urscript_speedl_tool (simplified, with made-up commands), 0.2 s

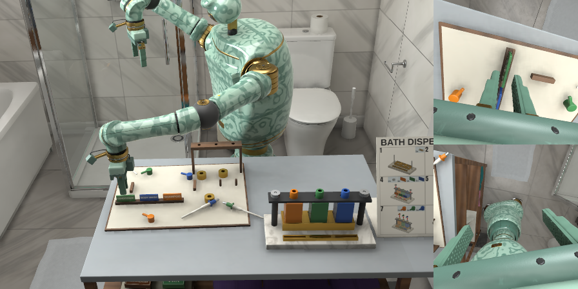R -326 709 1798, 0 100 0, -39 0 92, 110. L -339 958 1289, 0 100 1, -2 -1 100, 21. Base. Camera 1032, -2 53 85, 100 3 0

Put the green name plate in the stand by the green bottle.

right: speedl(in_tool([0.000, 0.000, 0.000, 0.00, 0.00, 0.00]), a=5)
right: rq_move(0)
left: speedl(in_tool([-0.001, 0.001, 0.023, 0.00, 0.00, 0.00]), a=5)
left: rq_move(206)
set_base([0.000, 0.000, 0.00])
